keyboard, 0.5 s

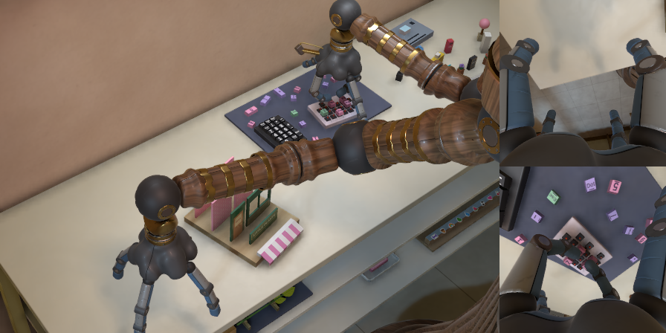R 279 1413 1656, 0 100 1, 87 0 49, 19, tips 0 -19 163, 146 0 158, 0 19 163, -146 0 157. L -131 1312 921, 0 100 0, 39 0 92, 195, tips 0 110 179, 110 0 179, 0 -110 179, -110 0 179. Base. Camera 1469, 2 72 70, 100 -3 0

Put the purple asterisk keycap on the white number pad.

R> d49 f5 w83 q5
